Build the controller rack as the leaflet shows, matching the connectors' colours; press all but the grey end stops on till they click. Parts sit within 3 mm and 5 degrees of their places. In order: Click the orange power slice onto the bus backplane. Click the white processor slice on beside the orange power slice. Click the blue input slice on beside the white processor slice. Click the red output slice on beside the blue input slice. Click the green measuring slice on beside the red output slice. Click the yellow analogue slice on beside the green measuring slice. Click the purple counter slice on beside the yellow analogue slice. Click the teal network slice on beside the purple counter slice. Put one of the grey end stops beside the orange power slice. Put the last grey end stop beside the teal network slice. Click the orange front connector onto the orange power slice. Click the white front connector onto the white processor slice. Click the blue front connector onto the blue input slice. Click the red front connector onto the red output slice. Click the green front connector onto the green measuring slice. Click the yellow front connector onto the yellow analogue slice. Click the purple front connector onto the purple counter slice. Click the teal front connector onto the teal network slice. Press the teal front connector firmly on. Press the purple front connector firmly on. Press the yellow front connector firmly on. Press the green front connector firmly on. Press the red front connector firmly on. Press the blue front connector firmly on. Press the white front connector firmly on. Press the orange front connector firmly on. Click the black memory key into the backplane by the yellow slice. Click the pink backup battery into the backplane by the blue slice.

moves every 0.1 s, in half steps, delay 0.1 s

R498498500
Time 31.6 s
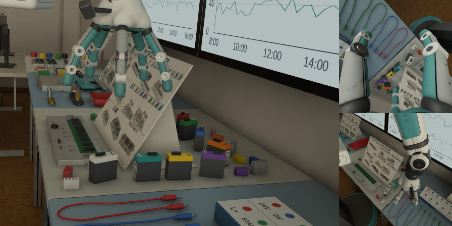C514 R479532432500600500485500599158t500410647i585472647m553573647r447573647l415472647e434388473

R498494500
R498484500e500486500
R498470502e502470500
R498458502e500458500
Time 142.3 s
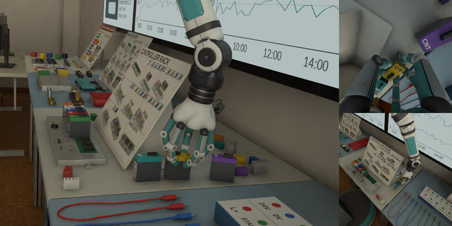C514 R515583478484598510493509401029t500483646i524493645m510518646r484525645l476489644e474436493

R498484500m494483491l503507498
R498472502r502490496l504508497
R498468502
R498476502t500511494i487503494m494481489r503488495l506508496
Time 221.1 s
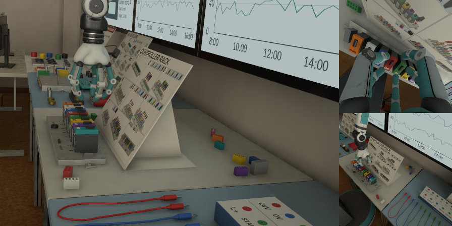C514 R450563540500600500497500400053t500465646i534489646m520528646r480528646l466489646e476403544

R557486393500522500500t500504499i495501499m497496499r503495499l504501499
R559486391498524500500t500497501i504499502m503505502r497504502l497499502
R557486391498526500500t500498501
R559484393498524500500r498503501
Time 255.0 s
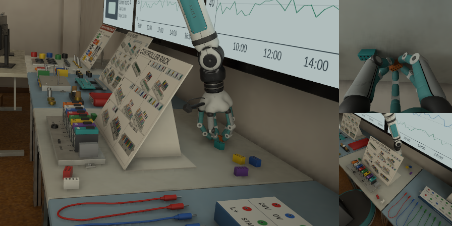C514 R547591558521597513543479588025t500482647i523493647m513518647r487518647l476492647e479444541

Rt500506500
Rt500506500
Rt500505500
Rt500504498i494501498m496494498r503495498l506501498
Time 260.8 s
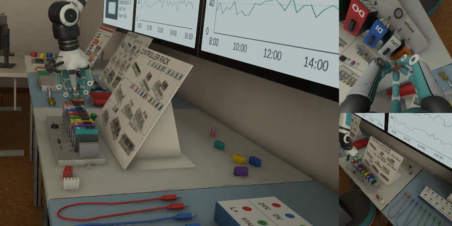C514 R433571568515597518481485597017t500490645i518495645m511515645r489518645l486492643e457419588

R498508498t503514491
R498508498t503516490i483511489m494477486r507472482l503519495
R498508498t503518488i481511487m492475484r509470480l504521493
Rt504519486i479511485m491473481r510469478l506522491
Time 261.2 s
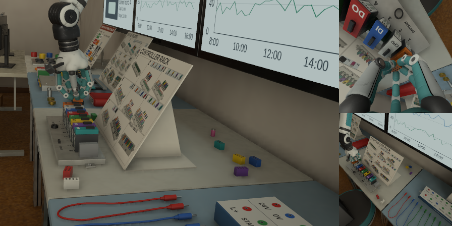C514 R433571568515597518481485597016t500490645i518496644m510514645r489518645l485492643e457419587

Rt504519486m491473482r510468478l506523491
Rt504519486m491474482
Rt504519487m492474483
Rt504519487
Rt504519487i479511486
Rt504519487
Rt504519487
R498500498t504519487
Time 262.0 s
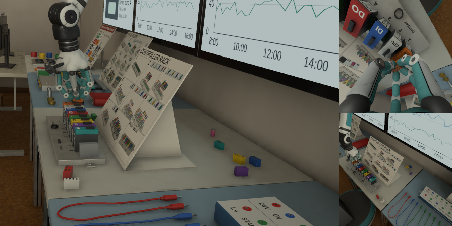C514 R433571568515597518481485597016t500490645i518496644m510514645r489518645l485492643e457419588

R498494498t504519487
R500492498t504519487m492473482
R500492498t503514491i486509491m496478488r506474485l502517495
Rt503514491i487509492m497479489r505475486l502516496
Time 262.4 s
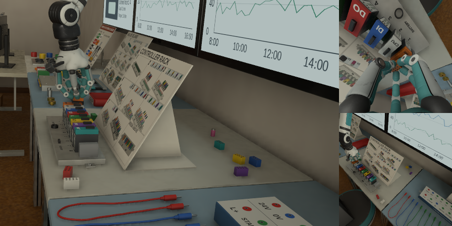C514 R433570568515597518481485597016t500490645i518495644m510514645r489518645l485492643e457418587

Rt503514491
R500500498t503514491r506474485
R500502498t503514491i486509491
R498506498t503514491
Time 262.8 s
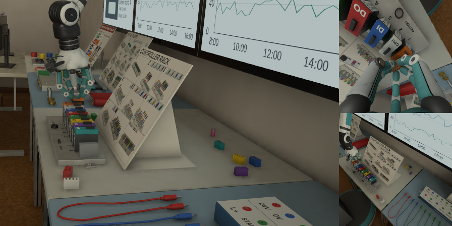C514 R433570568515597518481485597017t500490645i518495645m511514645r489518645l485492643e457418587

R498508498t503514491
R498508498t503514491
R498508498t503516489i484509489m494477486r508472482l503519494
R500508498t503518488i481510488m493475484r509470480l505521493
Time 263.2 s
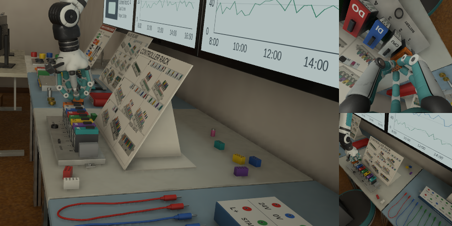C514 R433571568515597518481485597017t500490645i518495644m510514645r489518645l485492643e457419588

Rt503520486i479510486m491473482r510469478l507522491
R498508498t504520486l507523491
Rt504520486r510468478
Rt504520486m492474483
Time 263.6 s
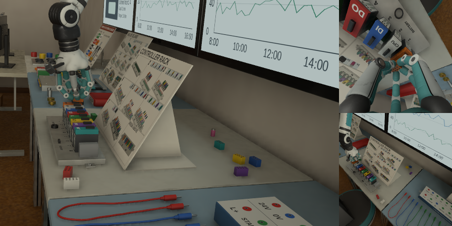C514 R433571568515597518481485597016t500490645i518495644m510514645r489518645l485493643e457419587

Rt504520486
Rt504520486l507523490
Rt504520486
Rt504520486
R498500498t504520486r509467477
R498494498t504520486
R500488498t504520486m492473482
R500484498t503515490i486509492m497479488r506474485l503517495
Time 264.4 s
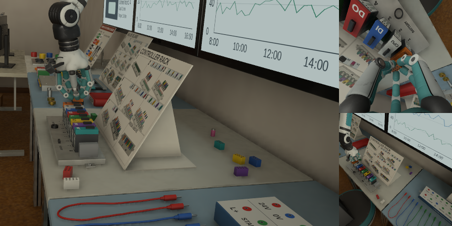C514 R433571568515597518481485597016t500490645i518495644m510514645r489518645l485492643e457419588

R498488496t503514491i487508493m497479489r505475486l502516496
Rt503514491i487508492
Rt503515491r506474485
Rt503515490
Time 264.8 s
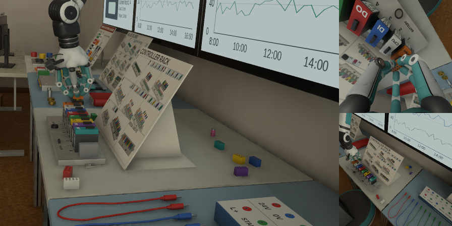C514 R433568568515597518481485597017t500490645i518495645m511514645r489518645l485492644e457417587

Rt503515490
Rt503515490
Rt503515490
Rt503515490
R500500498t503515490
R498504500498504496500t503515490
R496508500496508494500t503515490
R496508500498506496500t503515490
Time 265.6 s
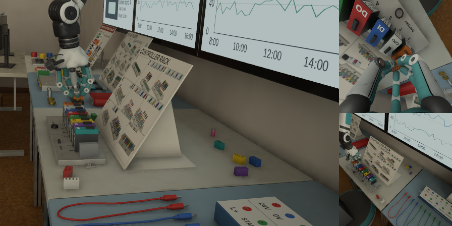C514 R433569568516597517482486597017t500489646i518495645m511514645r489518645l485492644e456417589

R498506498500504498500t503515490
R500506496t503515490r505474485
R500508498t503515490
R498508498t503516490i485509491m495479488r506473484l503518495
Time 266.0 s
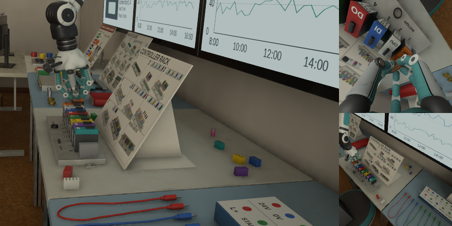C514 R433571568519597515485487598017t500490645i518495645m511514645r489518645l485492644e453419592

R498510498t503518488i483510489m494477486r508471481l505520493
Rt503520486i481511487m492475483r509469479l507521491
Rt500519487i476507484m485479483r515476482l519509485
hold
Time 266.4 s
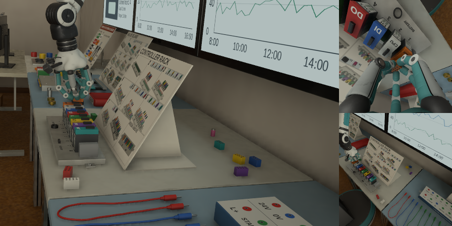C514 R433571568519597516485487598016t500490645i518495644m510514645r489518645l485493644e453420592

Rr515476483l519509486
Ri477507485r514475483l515511489
hold
hold
R500502498m488477484l514512490
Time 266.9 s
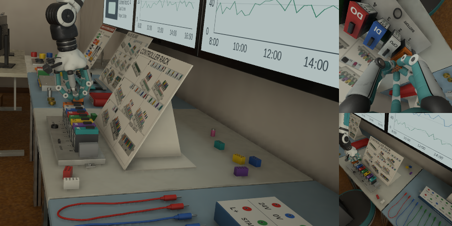C514 R433571568519597515485487598016t500490645i517495644m509515644r490518645l488492642e453420592

R500494498
R500488498
R498484498t500516490i480507488m490479486r511477486l510511492
Rt500513492i484506491m493483489r508481489l505510495
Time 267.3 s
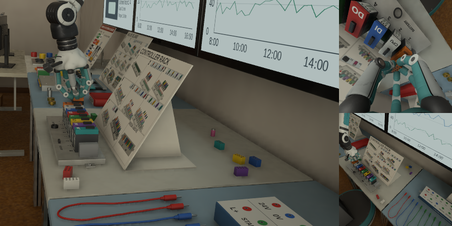C514 R433570568519597515485487598016t500490645i517495644m509514645r491518645l488492642e453419592

R498496498
Rr507481489l505511495
hold
hold
R500502496500498498500
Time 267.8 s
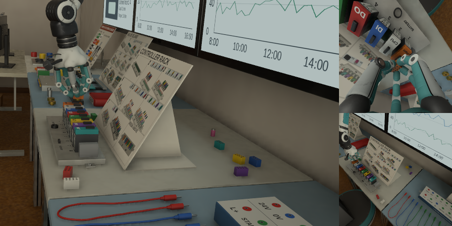C514 R433569568519597515485487598016t500490646i517494644m510514645r491518645l488492642e452417592

R500508494
R500508496i484507490m493482489r507480488l504512495
R500506498
R498506498
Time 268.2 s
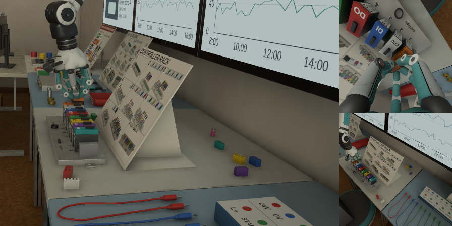C514 R433570568520597516484488598016t500489646i517494644m510514645r490518645l487492642e453419592

R498508498
R498508498t501515490i483507489m493481488r508479487l505513495
R498510498t501517489i481508488m492479486r510476485l508514493
R498510498t501519488i479509486m491476484r511474483l511515492
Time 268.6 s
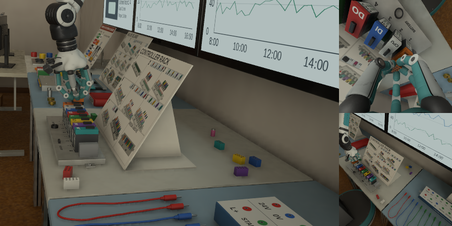C514 R433571568520597516484487598016t500490645i517494644m510514644r490518645l487492642e453420592

Rt500519487i477507485m486479483r514475482l517510487
hold
Rm486479484
hold
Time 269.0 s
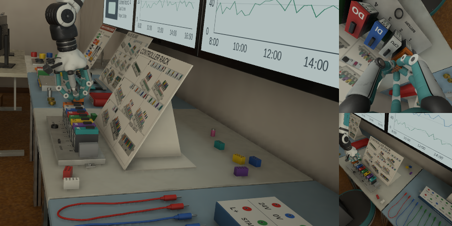C514 R433571568520597516484488598015t500490645i517495643m508514644r491518645l488492642e453420592

hold
R498502498
R498494498
R500488498r513476483l515511488
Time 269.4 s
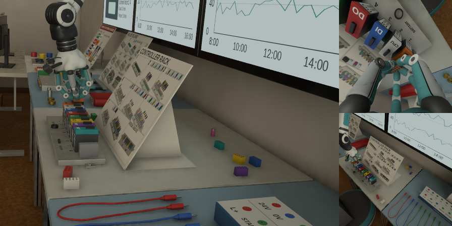C514 R433571568519597515484488598015t500490645i517495644m508515644r491518645l488492642e453420592

R500484498t500516489i480506487m489480486r511478486l512510491
Rt500513492i485505491m492484490r508482490l507509494
R498496498
Rm492484490
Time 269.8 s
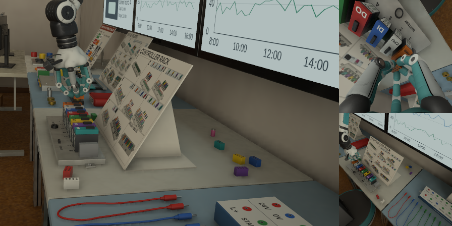C514 R433569568520597515484488598016t500490645i517495644m509515644r491518645l488492642e453418592

hold
hold
R496502498498500498500
R494506500494502498500
R496508500
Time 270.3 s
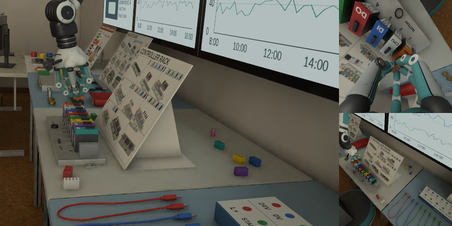C514 R433569568520597515484488598016t500490645i517495644m509515644r491518645l488492642e452418593

R498506500
R500508496i484505491m493483490r508482490l507510495
R500508496
R498508498
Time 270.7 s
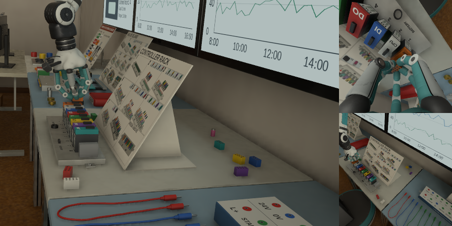C514 R433571568521597513485490598016t500490645i517495644m509515644r491518645l488492642e449419595

R498510498t500515490i482506489m491480487r509479487l510510492
Rt500517489i480507487m490478485r511477485l513511490
Rt500519487i477507485m489476483r512475482l515512488
hold
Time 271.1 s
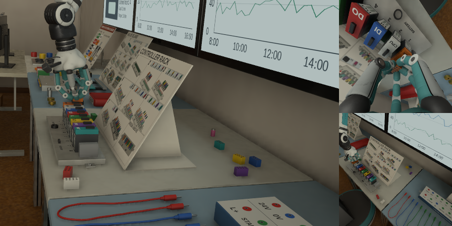C514 R433571568521597513485490598016t500490645i517495643m509514644r491518645l487492642e449420595

Rr512475483
hold
hold
R500502498
R500494498
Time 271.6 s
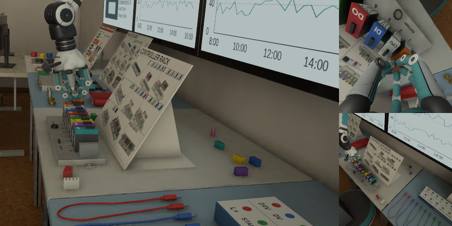C514 R433571568521597513485490598015t500490645i517494643m509514644r492518645l488492642e449420595

R500488498
R498484498t500517489i480507487m491479486r508477486l511512491
Rt500513492i485506491m494483490r505481491l506510495
hold
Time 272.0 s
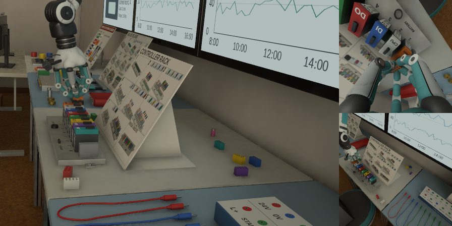C514 R433569568520597513485490598015t500490645i517494644m509514644r492518645l488492642e449417595

Rr505481490
hold
hold
R502502496500502502500
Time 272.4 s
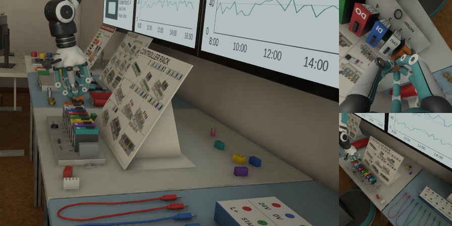C514 R433569568521597513485490598016t500489646i517494644m509514644r491518645l487492642e449417595

R504504496500504502500
R502506496
R500506498
R498508498
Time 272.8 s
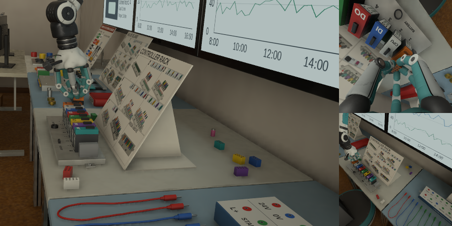C514 R433570568520597512487490599016t500489646i517494644m509514644r491518645l487492642e450418594

R498508498
R500508498
R500508498t501516490i482507489m492480487r507478487l509512493
R498508498t501517488i480507487m491478485r509476485l512512491
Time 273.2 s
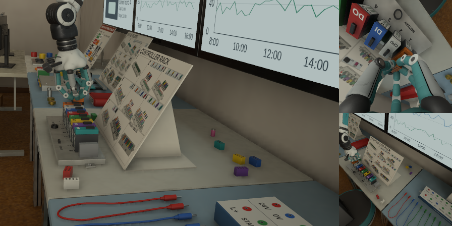C514 R433571568520597512487490599016t500490645i517495643m509514644r491518645l487492642e450419594

Rt501519487i477508485m490476483r511474483l514513489
hold
R500508498r510474483
hold
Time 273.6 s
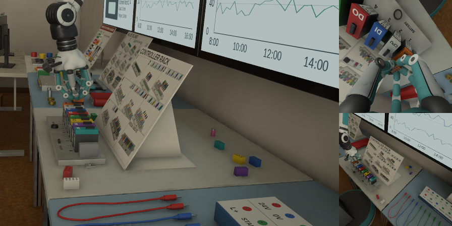C514 R433571568520597512487490599015t500490645i516494643m509514644r491518645l487492642e450419594

hold
R500500498
R500494498
R500488498
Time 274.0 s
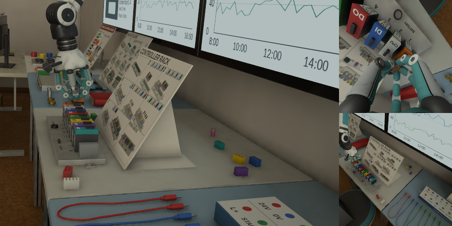C514 R433571568520597512487490599015t500490645i517494644m509514644r491518645l488492642e450419594

R498484498t501514491i484506490m495481489r505480489l507511494
R498488496t501513492i485505491m496482490l506511495
hold
hold
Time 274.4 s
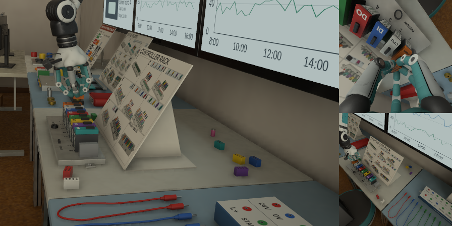C514 R433569568520597512487490599016t500489646i517494644m509514644r491518645l487492642e450417594

hold
hold
R496502498498500500500
R492506498498498498500
R494506498498498498500
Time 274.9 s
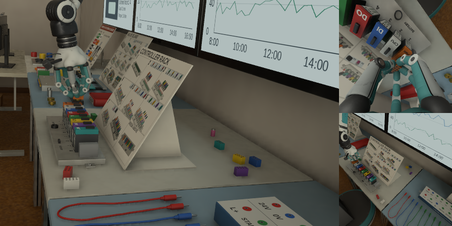C514 R433569568520597511487491599016t500489646i517494644m510514644r491518645l487492643e450417594

R496506498
R498508496t501514491i485506491r504480490
R500508496
R500506498
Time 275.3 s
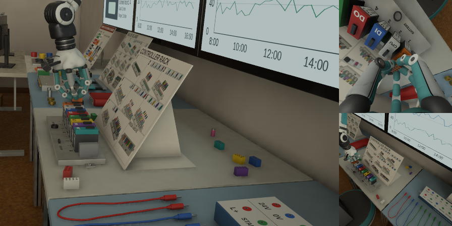C514 R432571568520597511486492599016t500489646i517494644m509514644r491518645l487492643e448419596

R500508500t501516490i482507489m494480488r506478488l509512493
Rt501518488i480508487m492478486r508475485l511513491
Rt501520487i477509485m491476484r509473483l514514489
hold
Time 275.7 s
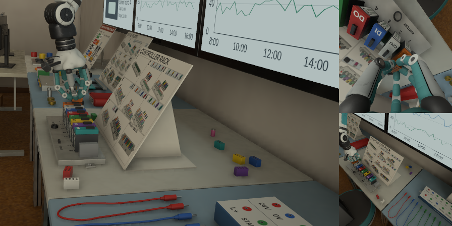C514 R432571568520597511486492599015t500489646i516494644m509514644r491518645l487492643e448419596

Rt501520487
Rt501520486
hold
hold
R500510498
hold
Rt500519487i478508485m486480484r513476482l517510487
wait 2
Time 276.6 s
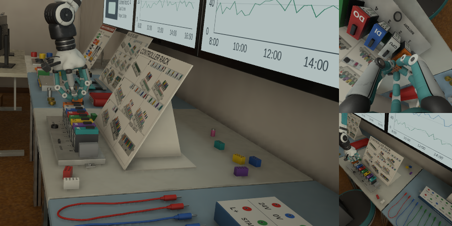C514 R432571568520597511486492599015t500490645i516495643m508514644r491518645l488492642e448419596

R500510500
Ri478507486m488479485r513476484l516511488
hold
hold
R500500500
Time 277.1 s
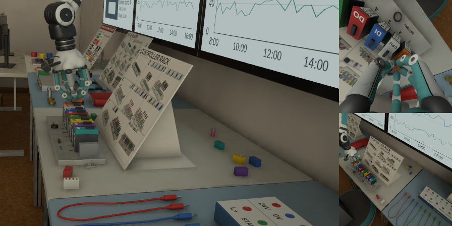C514 R432571568520597511486492599014t500490645i516495643m507514644r492518645l488492642e448419596

R500492500
R500486500
R500482498t500514492i484505491m491485490r507482489l509508494
Rt500513492i485505491l508508494
